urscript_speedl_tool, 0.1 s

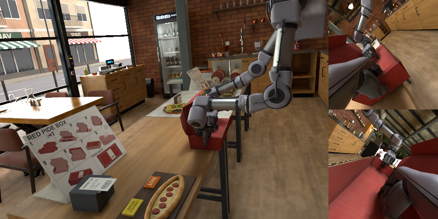R 223 526 1304, -19 89 -42, -40 -46 -80, 0, tips 21 44 80, 20 48 125, 5 43 74, -11 40 66, -27 37 60. L 154 499 1085, -2 99 16, -37 15 -92, 11, tips 14 -41 124, 22 -67 124, 5 -67 124, -12 -45 58, -28 -40 51. Base. Camera 1339, -3 27 96, 99 11 0

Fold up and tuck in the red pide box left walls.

speedl(in_tool([0.000, 0.000, 0.000, 0.00, 0.00, 0.00]), a=5) # right
rq_move(255) # right
set_thumb([0.000, 0.000, 0.000]) # right
set_index([0.000, -0.011, 0.000]) # right
set_middle([0.000, 0.000, 0.000]) # right
set_ring([0.000, 0.000, 0.000]) # right
set_little([0.000, 0.000, 0.000]) # right
speedl(in_tool([0.000, 0.001, -0.014, 0.41, -0.01, -0.04]), a=5) # left
rq_move(254) # left
set_thumb([0.000, 0.000, 0.000]) # left
set_index([0.000, 0.000, 0.000]) # left
set_middle([0.000, 0.000, 0.000]) # left
set_ring([0.000, 0.000, 0.000]) # left
set_little([0.000, 0.000, 0.000]) # left
set_base([0.000, 0.000, 0.00])
